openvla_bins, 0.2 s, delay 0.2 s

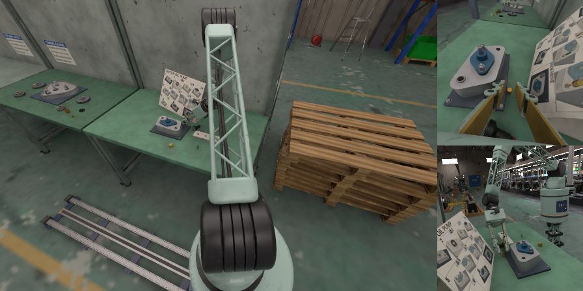R -244 -189 1315, -68 27 68, 39 -65 65, 31. Base. Camera 859, 0 -70 -72

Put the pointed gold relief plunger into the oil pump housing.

128 128 128 128 128 128 45 128 128 128
